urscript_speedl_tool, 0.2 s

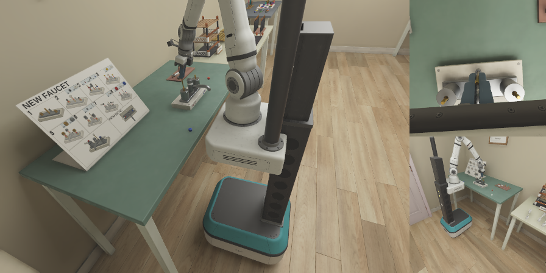R -160 461 1071, -26 96 11, 38 -1 92, 4. Base. Camera 1457, -5 64 76, 100 8 0

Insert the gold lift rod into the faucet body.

speedl(in_tool([-0.014, 0.000, 0.062, 0.00, 0.00, 0.00]), a=5)
rq_move(255)
set_base([0.000, 0.000, 0.00])
